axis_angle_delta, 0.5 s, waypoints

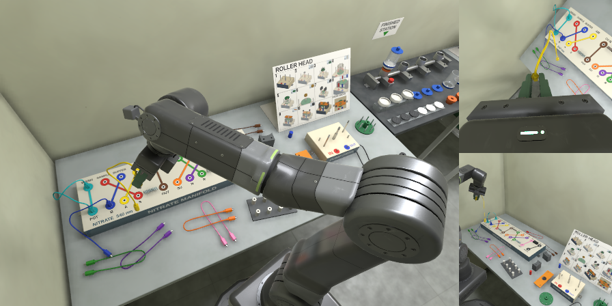R 444 193 432, 18 49 -85, 58 -75 -31, 14. Base. Camera 58 265 1009, 45 -40 -80, -61 -79 5

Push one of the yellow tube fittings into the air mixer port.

position: 1.7 4.8 -5.2; rotation: 0.01 -0.74 0.67 21.7; gripper: 0.0
base: 0.0 0.0 0.0
